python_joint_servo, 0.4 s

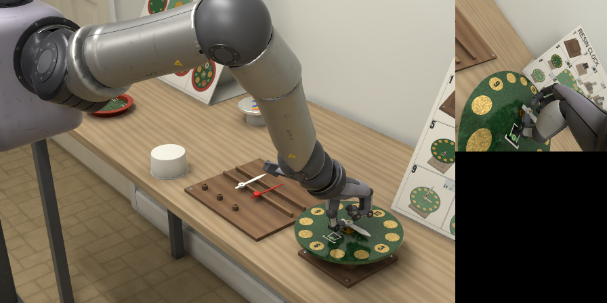R joints 149 59 -19 117 -5 22 -55, 427 -359 66, 8 -5 -100, 100 -4 8, 10, tips 14 23 90, 15 55 92, 6 36 61, -8 34 54. Torso joints 827. Base. Camera -325 -1058 747, 52 72 -47, 80 -60 -4
arm.servo_j([2.597, 1.029, -0.331, 2.044, -0.096, 0.377, -0.969])
arm.gripper.move(0.010)
arm.move_thumb(0.014, 0.023, 0.090)
arm.move_index(0.015, 0.055, 0.092)
arm.move_middle(0.006, 0.036, 0.061)
arm.move_ring(-0.008, 0.034, 0.054)
torso.move(0.827)
base.move(0.000, 0.000, 0.000)

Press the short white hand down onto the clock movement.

arm.servo_j([2.646, 1.017, -0.367, 2.023, -0.077, 0.281, -0.942])
arm.gripper.move(0.009)
arm.move_middle(0.006, 0.036, 0.062)
